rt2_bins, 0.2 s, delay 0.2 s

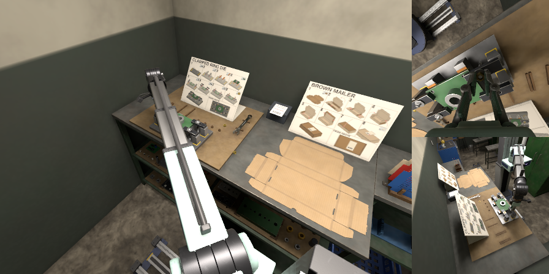R 705 -480 127, 0 0 -100, 89 -46 0, 16. Base. Camera 2 102 792, 41 -59 -70, -83 -56 0

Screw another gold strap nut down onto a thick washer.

0 128 128 128 128 128 39 227 128 128 128
